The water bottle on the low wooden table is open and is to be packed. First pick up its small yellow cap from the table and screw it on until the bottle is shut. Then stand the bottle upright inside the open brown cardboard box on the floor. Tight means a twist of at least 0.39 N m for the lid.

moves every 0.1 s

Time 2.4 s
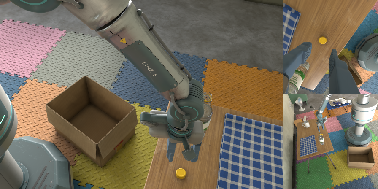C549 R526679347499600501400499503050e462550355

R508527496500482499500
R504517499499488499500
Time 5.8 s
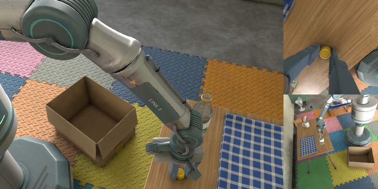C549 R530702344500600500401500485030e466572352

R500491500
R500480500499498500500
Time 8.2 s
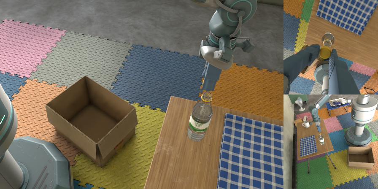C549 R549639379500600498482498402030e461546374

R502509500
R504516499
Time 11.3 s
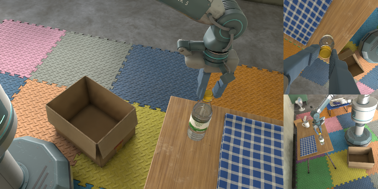C549 R548651383499600500400499505030e463552375

R501512508500557501500
R502514507499557501500
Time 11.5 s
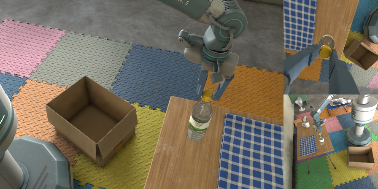C549 R548651384499600501406499535030e463552375

R503515506499556501500
R504517505500556501500
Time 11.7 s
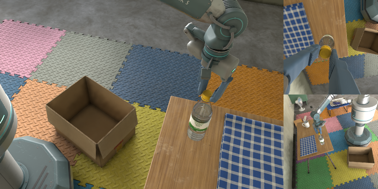C549 R549651386500600501434499575030e463553376

R505519504500557501500
R505521503500557501500
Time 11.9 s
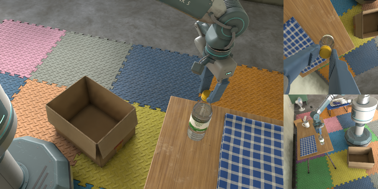C549 R551651387500600502469498595030e464555376

R505523501500557501500
R505525500500556501500
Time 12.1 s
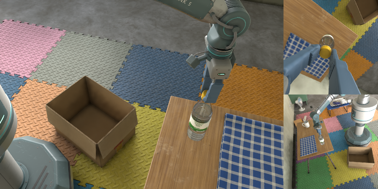C549 R552651387501600502508498600030e464557376

R504527498500556501500
R503529497501556501500
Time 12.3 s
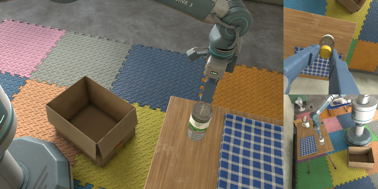C549 R553651386502600501546499589030e465559376

R502531495501556501500
R501532495501551501500
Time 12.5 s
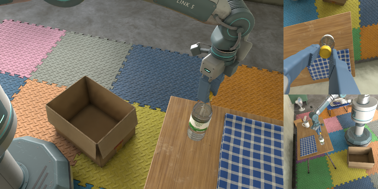C549 R555651385502600500576498565030e465561376

R499533495501545500500
R498533496501538500500
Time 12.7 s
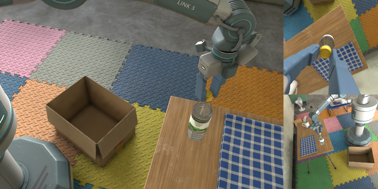C549 R555651384502600500592498539030e465561376

R498534497500532500500
R497534497500526500500
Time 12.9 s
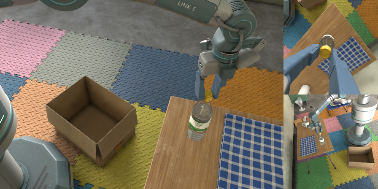C549 R555651383502600500598498520030e466562375

R497534498500522500500
R497534498500521500500
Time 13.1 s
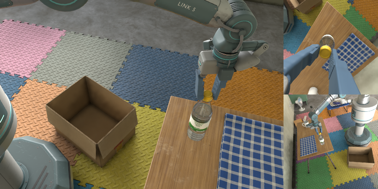C549 R555651383502600500600498509030e466562375

R496534498500520500500
R496534498500516500500
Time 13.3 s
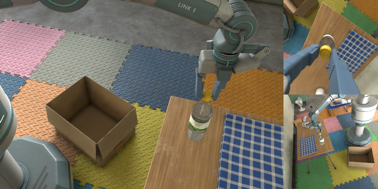C549 R555651382502600500600498496030e466562375

R502503501500495500500
hold
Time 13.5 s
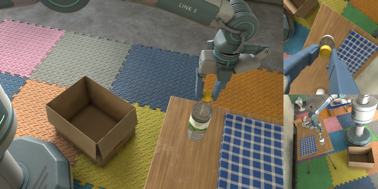C549 R556651382501600500600499500030e466562374

hold
hold
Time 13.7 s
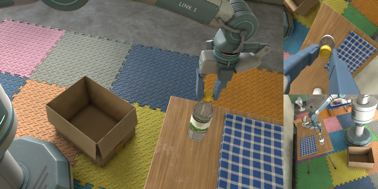C549 R556651383502600500600498501030e465561375

hold
R500495501500498501500
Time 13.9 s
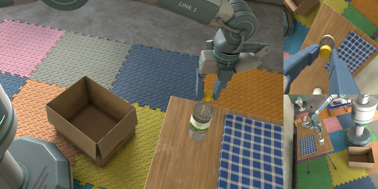C549 R556651383502600500600498501030e465561375

R499485502500495501500
R495472507500494500500
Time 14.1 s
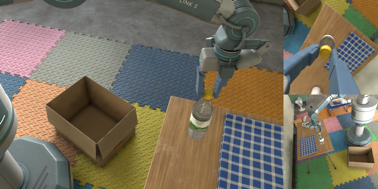C549 R555649383501600500600499504030e465560375

R487467513500495500500
R474473523500495500500
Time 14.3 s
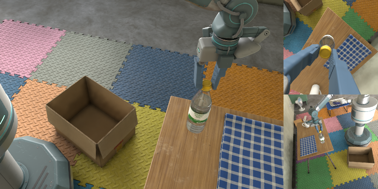C549 R552641386502600500600498509030e463552376

R463486531500495501500
R456496536500495501500
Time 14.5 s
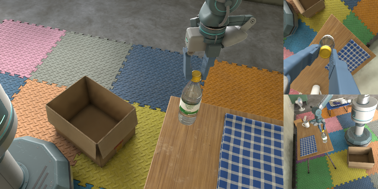C549 R543639393502600500599498512030e458541379

R455500537500495501500
R456501537500495501500
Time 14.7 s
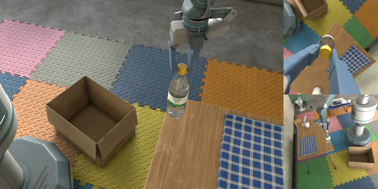C549 R534639400503600500599497516030e454533383

R456502536500495501500
R457502536500495501500
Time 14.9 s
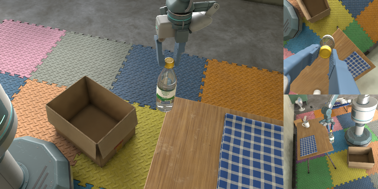C549 R527639406502600500598498519030e449527386

R456501536500494501500
R457502537500494502500
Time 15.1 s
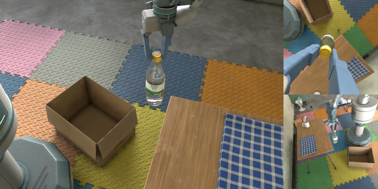C549 R515639415502600500597498524030e444522390

R456503536500495502500
R457504536500495501500
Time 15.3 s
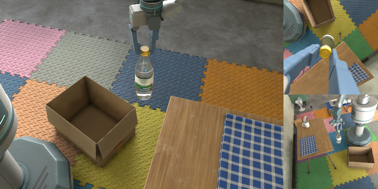C549 R506640422502600500596498527030e440518394

R457505536500495501500
R457508536500495501500
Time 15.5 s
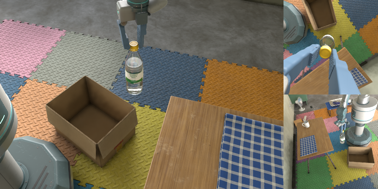C549 R497641429502600500595498531030e436515398

R457511536500495501500
R458514535500495501500
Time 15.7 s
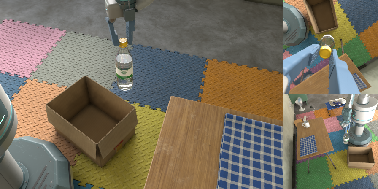C549 R488643436502600500594498534030e432514403

R459517535500495501500
R460521533500495501500
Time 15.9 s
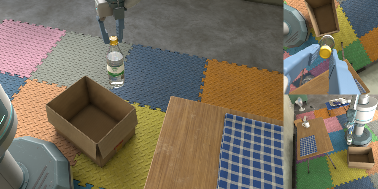C549 R479647443502600500593498537030e429513408

R461525532501494501500
R463530530501495501500
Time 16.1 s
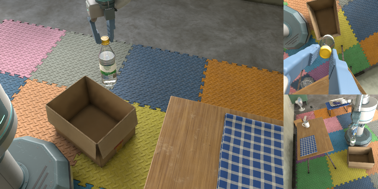C549 R470652450502600501591498541030e427515413

R466534529500495501500
R469539526500495501500
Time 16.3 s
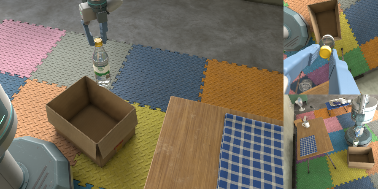C549 R463660455501600500590499544030e425518419

R472543523500494501500
R476547520501495500500
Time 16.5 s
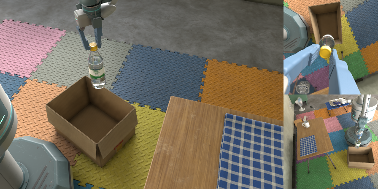C549 R458669460501600500588499548030e425524425

R480550517501495500500
R483552514500495500500
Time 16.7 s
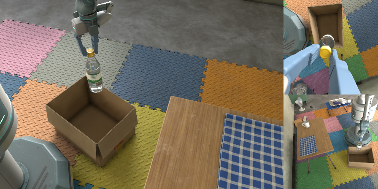C549 R454677462501600501587498550030e426531431

R485553513500495501500
R486554512500495501500
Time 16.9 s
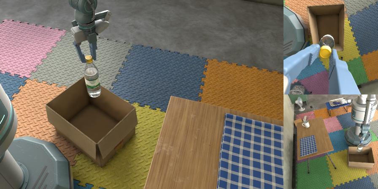C549 R451687465501600500585499553030e426540436

R486554511501495500500
R487554510501495500500
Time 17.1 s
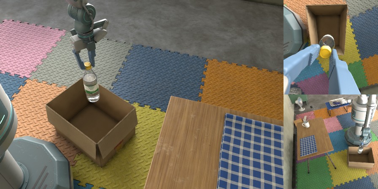C549 R448699467501600501583499556030e427549441

R489555509500494500500
R491555507500494500500
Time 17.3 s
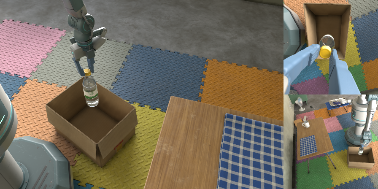C549 R445713469501600500580499561030e427559445

R493556506500495500500
R495556505501495500500
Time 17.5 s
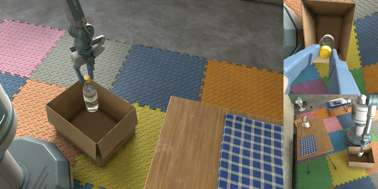C549 R443725471501600501577499563030e427570447

R496557503500495501500
R498556502500495500500
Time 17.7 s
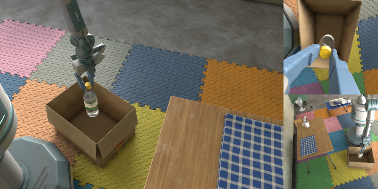C549 R442736471500600500575500566030e426582448

R499556501500495500500
R500556500501495500500
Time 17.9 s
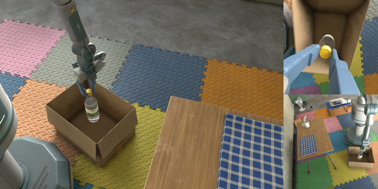C549 R442748471500600500573499569030e426594448

R500556499501495500500
R501553500501495500500
